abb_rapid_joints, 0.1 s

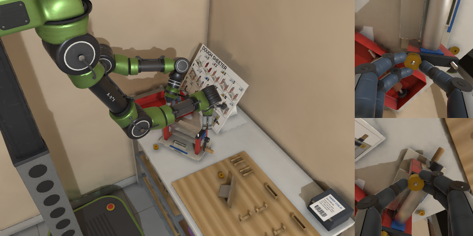R joints -1 17 71 36 -68 115, 608 -152 151, 0 0 -100, -53 -85 0, 18, tips 0 -17 146, 12 16 147, -12 20 147. L joints -20 28 55 29 -110 50, 527 10 150, -1 1 -100, -89 -45 0, 13, tips 0 16 144, 12 -19 146, -12 -8 144. Torso joints 830. Base. Camera -94 -996 1223, 39 61 -69, 84 -55 0
T_ROB_R: MoveAbsJ [-1.0,17.1,70.8,35.5,-67.5,115.0], vmax, fine, tool0;
T_ROB_R: g_MoveTo 18.1;
T_ROB_R: Set_thumb [0.0,-17.2,145.6];
T_ROB_R: Set_index [11.5,16.3,147.2];
T_ROB_R: Set_middle [-11.5,19.8,146.7];
T_ROB_L: MoveAbsJ [-19.7,27.6,54.7,29.2,-110.0,49.7], vmax, fine, tool0;
T_ROB_L: g_MoveTo 12.6;
T_ROB_L: Set_thumb [0.0,16.3,143.7];
T_ROB_L: Set_index [11.5,-19.0,146.1];
T_ROB_L: Set_middle [-11.5,-7.8,144.1];
Set_torso [830.2];
Set_base [0.0,0.0,0.0];

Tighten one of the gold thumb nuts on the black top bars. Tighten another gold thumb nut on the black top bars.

T_ROB_R: MoveAbsJ [-0.9,17.3,70.5,35.9,-68.1,114.6], vmax, fine, tool0;
T_ROB_R: g_MoveTo 18.6;
T_ROB_R: Set_thumb [0.0,-18.2,145.6];
T_ROB_R: Set_index [11.5,14.3,146.2];
T_ROB_R: Set_middle [-11.5,23.8,146.7];
T_ROB_L: MoveAbsJ [-19.8,28.1,54.0,29.7,-109.6,49.5], vmax, fine, tool0;
T_ROB_L: g_MoveTo 14.1;
T_ROB_L: Set_thumb [0.0,18.2,143.7];
T_ROB_L: Set_index [11.5,-20.0,146.1];
T_ROB_L: Set_middle [-11.5,-8.8,144.1];
Set_base [0.1,0.0,0.0];
